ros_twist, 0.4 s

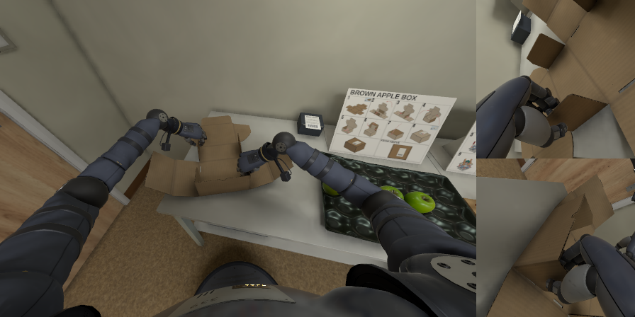R 498 -88 62, 28 3 -96, -10 100 0, 0, tips 14 37 124, 21 50 124, 4 50 125, -12 50 122, -28 50 109. L 687 121 74, 34 2 -94, -5 100 0, 13, tips 15 -32 124, 21 -60 126, 4 -61 126, -12 -60 122, -27 -62 110. Camera 125 -9 608, 64 -7 -77, -12 -99 0

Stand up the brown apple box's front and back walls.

right_twist: {linear: {x: 0.000, y: 0.000, z: 0.000}, angular: {x: 0.00, y: 0.00, z: 0.00}}
right_gripper: {position: 0.000}
right_thumb: {thumb_x: 0.000, thumb_y: 0.000, thumb_z: 0.000}
right_index: {index_x: 0.000, index_y: 0.000, index_z: 0.000}
right_middle: {middle_x: 0.000, middle_y: 0.000, middle_z: 0.000}
right_ring: {ring_x: 0.000, ring_y: 0.000, ring_z: 0.000}
right_little: {little_x: 0.000, little_y: 0.000, little_z: 0.000}
left_twist: {linear: {x: 0.000, y: 0.001, z: -0.009}, angular: {x: 0.00, y: 0.00, z: 0.00}}
left_gripper: {position: 0.000}
left_thumb: {thumb_x: 0.000, thumb_y: -0.016, thumb_z: 0.000}
left_index: {index_x: 0.000, index_y: 0.020, index_z: 0.001}
left_middle: {middle_x: 0.000, middle_y: 0.020, middle_z: 0.001}
left_ring: {ring_x: 0.000, ring_y: 0.019, ring_z: 0.000}
left_little: {little_x: -0.002, little_y: 0.019, little_z: 0.000}
